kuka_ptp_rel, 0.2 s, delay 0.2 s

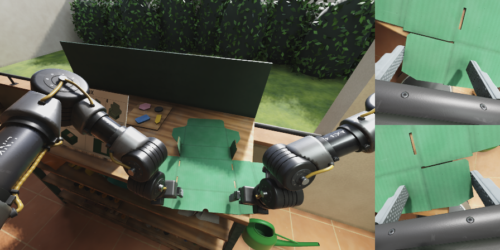R joints 98 27 -125 135 -60 -37 14, 427 -193 882, 35 9 -93, -3 -99 -11, 100. L joints 98 11 -122 128 -62 -32 21, 437 97 882, 34 -11 -93, -3 -99 11, 100. Torso joints 748. Base. Head 3 39. Camera 137 4 1455, 78 4 -63, 5 -100 0

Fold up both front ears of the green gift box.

R: PTP_REL {A1 1.52, A2 2.24, A3 1.99, A4 0.82, A5 1.79, A6 2.54, A7 -1.30}
L: PTP_REL {A1 0.97, A2 2.56, A3 2.11, A4 1.36, A5 1.85, A6 0.90, A7 -1.75}
